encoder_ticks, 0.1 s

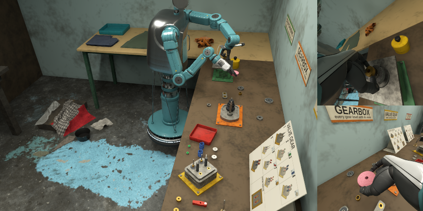R joints 18 13 0 132 -7 -92 80, 517 -302 195, 63 31 -71, 43 -90 -1, 34, tips 15 13 125, 14 79 125, 6 45 62. L joints 98 -15 -106 50 106 -115 -172, 450 -5 154, 0 0 -100, 55 -83 0, 20, tips 17 -22 107, 17 -72 108, 6 -43 74. Torso joints 306. Base. Camera 458 -1973 1086, -23 78 -58, 97 24 -5
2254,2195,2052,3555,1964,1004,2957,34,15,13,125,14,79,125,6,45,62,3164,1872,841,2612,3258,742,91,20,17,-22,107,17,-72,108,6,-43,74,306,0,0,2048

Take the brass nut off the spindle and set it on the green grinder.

2254,2195,2052,3555,1964,1004,2957,19,17,32,122,17,59,121,6,45,63,3164,1874,841,2616,3258,745,97,18,17,-25,107,17,-69,108,6,-43,74,306,0,0,2048
